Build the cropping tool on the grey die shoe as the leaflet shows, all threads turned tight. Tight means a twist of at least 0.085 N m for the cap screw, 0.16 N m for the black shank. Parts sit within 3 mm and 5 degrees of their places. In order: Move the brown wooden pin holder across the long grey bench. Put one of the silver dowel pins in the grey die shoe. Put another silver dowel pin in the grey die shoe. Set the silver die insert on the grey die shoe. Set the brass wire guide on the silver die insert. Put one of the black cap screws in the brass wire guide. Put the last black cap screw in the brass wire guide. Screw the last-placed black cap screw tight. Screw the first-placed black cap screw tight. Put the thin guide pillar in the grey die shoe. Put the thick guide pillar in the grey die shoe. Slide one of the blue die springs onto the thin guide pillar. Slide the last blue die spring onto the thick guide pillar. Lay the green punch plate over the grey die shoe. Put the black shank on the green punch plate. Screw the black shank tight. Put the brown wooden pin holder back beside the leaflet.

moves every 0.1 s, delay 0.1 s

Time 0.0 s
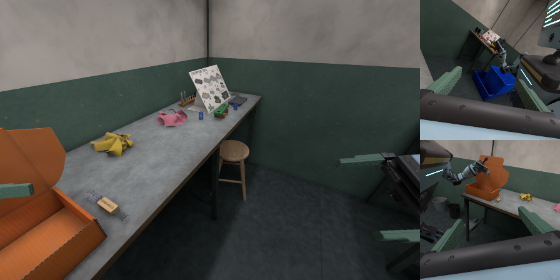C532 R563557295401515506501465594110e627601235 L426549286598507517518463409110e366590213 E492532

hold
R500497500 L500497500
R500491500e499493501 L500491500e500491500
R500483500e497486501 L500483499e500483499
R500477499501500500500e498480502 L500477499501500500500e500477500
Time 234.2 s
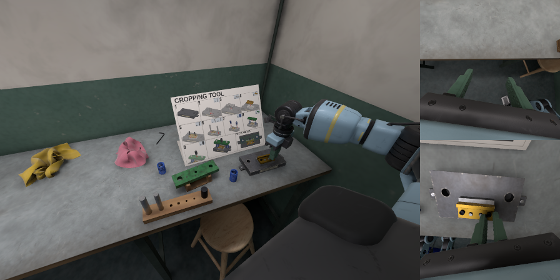C539 R572625372500600500573500568008e616560311 L381602265495589546600500509068e372566165 E468539

R499500500500518500500
R498500499500532500500
R498500499500535500500
R498500500500535500500
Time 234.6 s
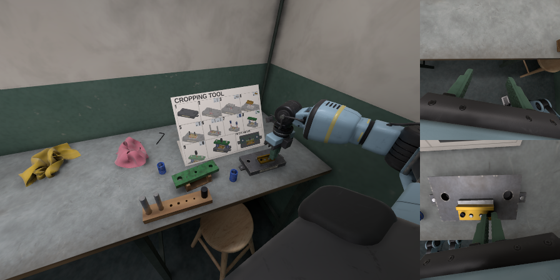C539 R571625372500600500590500543007e616561311 L381602265495589546600500509068e372566165 E468539

R498500500500535500500
R498500500500535500500e499498501
R499500500500529500510
R500500500500501500505
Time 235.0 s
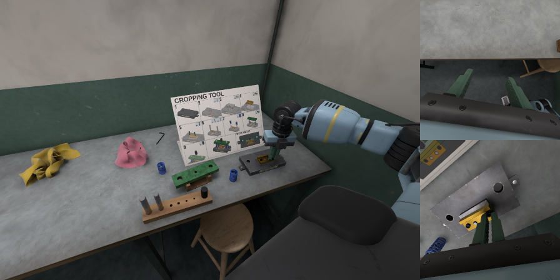C539 R570625372500600499600500492009e616561311 L381603265495588546600500509068e372566165 E468539

R502500500500470500500
R503500501500456500500
R503500501500453500500
R502500501500453500500
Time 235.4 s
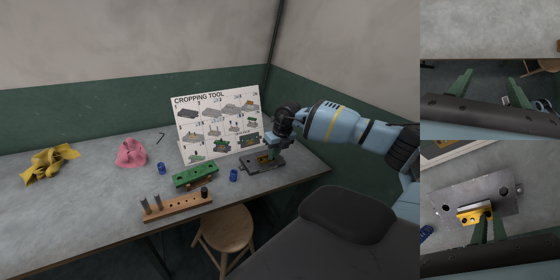C539 R571625372500600499591500542012e616561311 L381603265495589546600500509068e372566165 E468539

R502500501500459500487
R500500500500488500500
R499500500500518500500
R499500499500532500500
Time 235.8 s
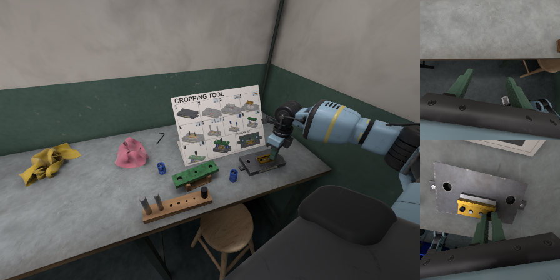C539 R571625372500600499580500560008e616561311 L381603265495589546600500509068e372566165 E468539

R499500499500535500500
R498500499500536500500
R498500500500535500500
R498500500500534500500
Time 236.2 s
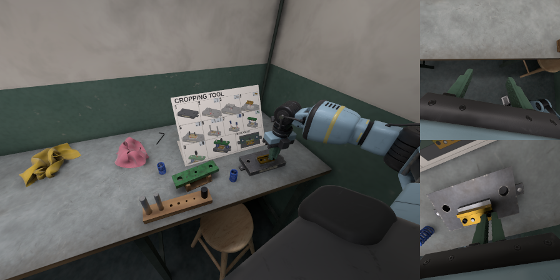C539 R570625372500600499599500511008e616561311 L381603265495589546600500509068e372566165 E468539

R499500500500529499510e500496501
R500500500500501500505
R502500500500470500500
R503500501500456500500
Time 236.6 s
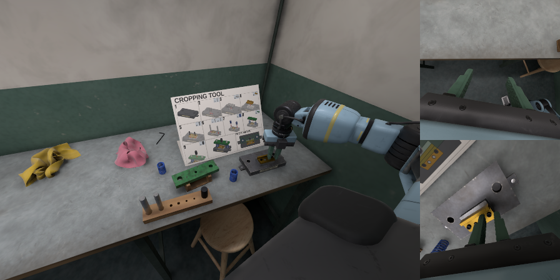C539 R571625371500600499600500508013e616560311 L381602265495589546600500509068e372565165 E468539

R502500501500453500500
R502500501500453500500
R502500501500459500487
R501500501500487501500
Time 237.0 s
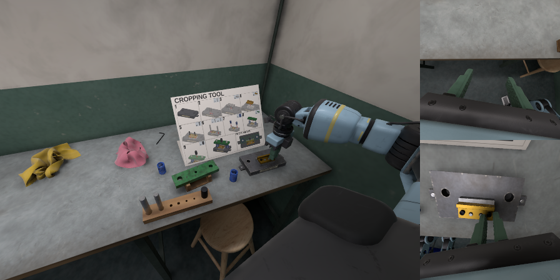C539 R571625372500600500577500563009e616560311 L381602265495589546600500509068e372565165 E468539

R499500499500518500500
R499500499500533500500
R498500499500535500500
R498500499500535500500
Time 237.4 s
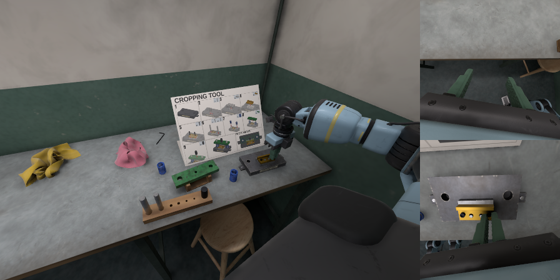C539 R571625372500600500591500543008e616560311 L381603265495589546600500509068e372565165 E468539

R498500500500535500500
R498500500500535499500
R499500500500529499510
R500500500500500500505
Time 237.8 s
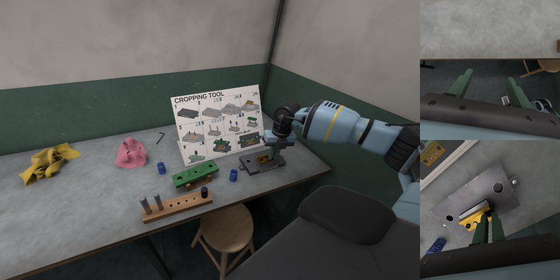C539 R570625371500600499599500488015e616561311 L381603265495589546600500509068e372565165 E468539

R502500500500470500500
R503500501500456500500
R502500501500453500500
R502500501500453501500
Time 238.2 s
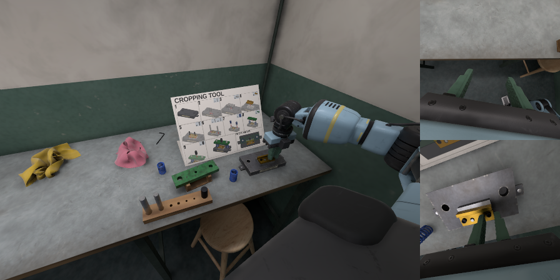C539 R571625372500600500591500542013e616561311 L381602265495589546600500509068e372566165 E468539

R502500501500459501487
R501500500500488500500
R499500499500518500500
R499500499500532500500e499496502
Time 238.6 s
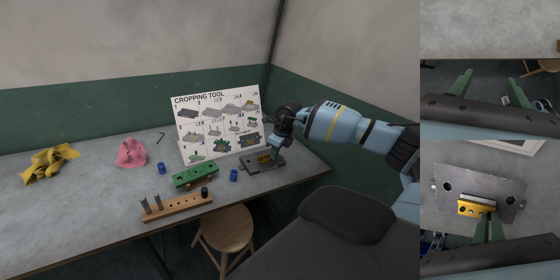C539 R571625372500600500576500565007e616561311 L381603265495589546600500509068e372566165 E468539

R498500499500535500500
R498500499500536500500
R498500500500535499500
R498500500500534499500
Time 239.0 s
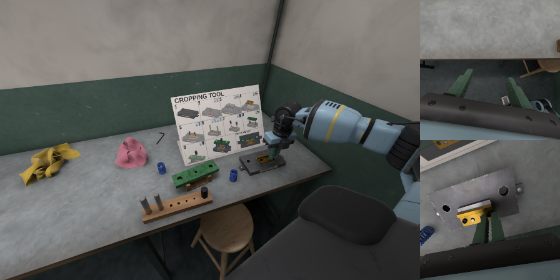C539 R571625371500600500599500517007e616560311 L381603265495589546600500509068e372566165 E468539

R499500500500532500500
R499500500500520500500
R500500500500508500500
hold
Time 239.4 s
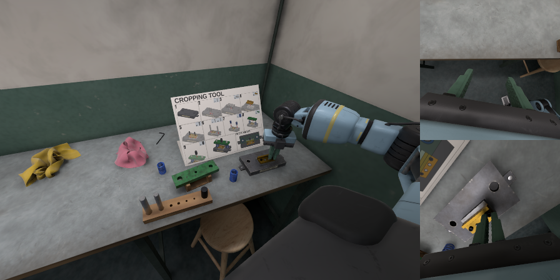C539 R570625371500600499598500480007e616561311 L381603265495589546600500509068e372566165 E468539

hold
R501500500500480500510
R502500500500460500505
R503500501500453500500
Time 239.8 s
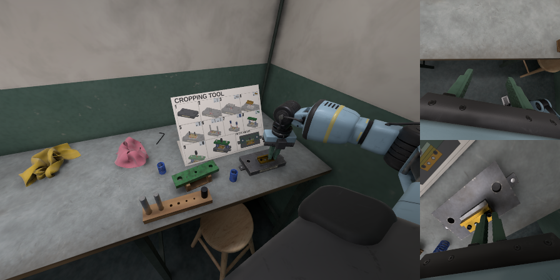C539 R570625371500600500600500509012e616560311 L381603265495589546600500509068e372566165 E468539

R503500501500454500500
R502500501500454500500
R502500501500459501487
R500500500500487501500
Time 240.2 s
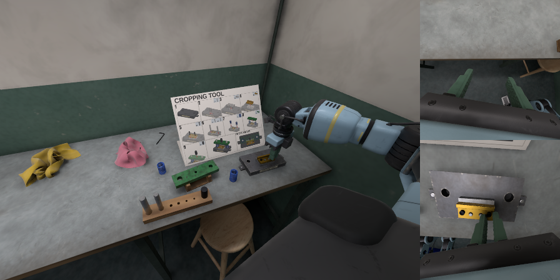C539 R571625372500600500577500564009e616560311 L381603265495589546600500509068e372566165 E468539

R499500500500518500500
R499500499500533499500
R498500499500535500500
R498500500500535500500
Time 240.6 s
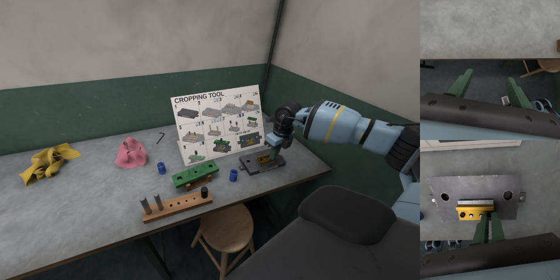C539 R571625372500600500593500537007e616561311 L381603265495589546600500509068e372566165 E468539

R498500500500535500500
R498500500500535500500
R499500500500529500510
R500499500500501500505
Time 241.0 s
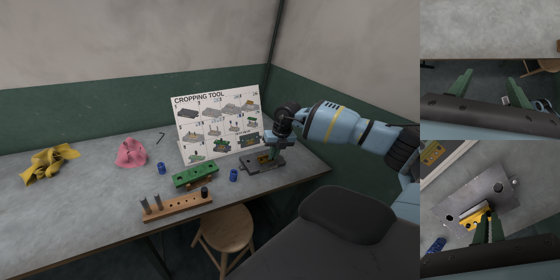C539 R570625371500600499600500492007e616561311 L381603265495589546600500509068e372566165 E468539

R502500500500470500500e501496500
R502500501500456500500
R503500501500453500500
R502500501500453500500
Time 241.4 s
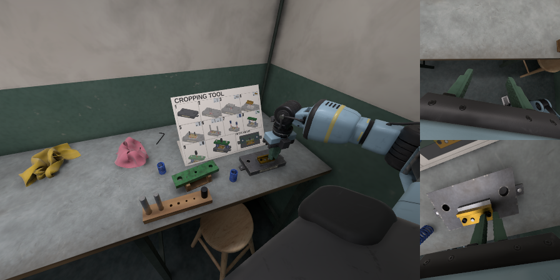C539 R571625372500600500594500533012e616560311 L381603265495589546600500509068e372566165 E468539

R502500501500459500487
R500500501500487500500
R499500499500518500500
R499500499500533500500
